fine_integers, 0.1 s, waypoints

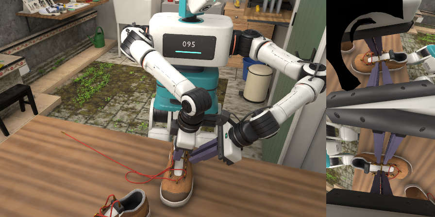R 497 -1 112, -24 -17 -96, 97 1 -25, 4. L 492 54 107, -18 -67 -72, -97 -1 25, 10. Base. Camera 1118 31 695, -83 -11 -54, -14 99 1
49723,-136,11245,-21265,-21882,4538,373,49215,5411,10724,18004,-16263,4433,1046,0,0,0

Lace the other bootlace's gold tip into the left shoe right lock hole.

49668,260,10845,-21195,-21842,4280,47,49270,5015,10124,18159,-16407,4330,1046,41,2,-10
